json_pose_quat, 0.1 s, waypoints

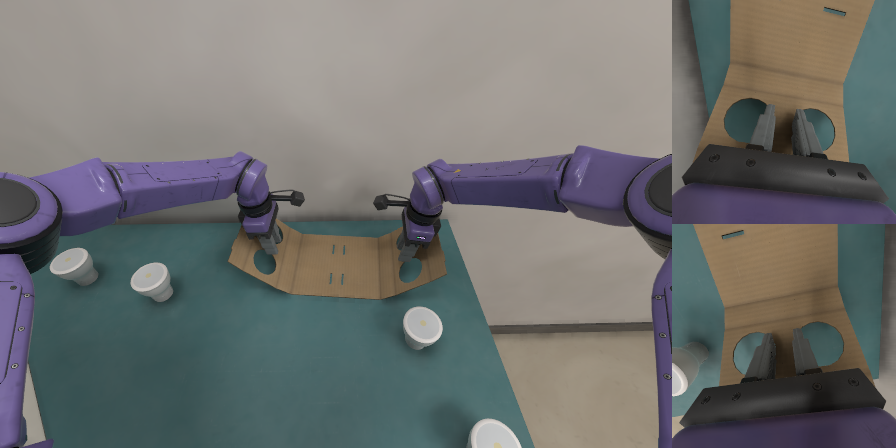R 572 -156 70, 1 11 -99, 100 -5 0, 27. L 589 162 71, 0 -11 -99, -100 5 0, 27. Base. Camera 127 1 641, 68 1 -73, 2 -100 0
{"right": {"position": [0.572, -0.156, 0.070], "rotation": [0.036, -0.724, -0.688, -0.040], "gripper": 0.027}, "left": {"position": [0.589, 0.162, 0.071], "rotation": [0.038, 0.687, -0.725, 0.039], "gripper": 0.027}, "base": [0.000, 0.000, 0.000]}

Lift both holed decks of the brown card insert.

{"right": {"position": [0.572, -0.169, 0.054], "rotation": [0.083, -0.720, -0.683, -0.086], "gripper": 0.042}, "left": {"position": [0.590, 0.175, 0.054], "rotation": [0.086, 0.683, -0.721, 0.082], "gripper": 0.042}, "base": [0.001, 0.000, 0.000]}
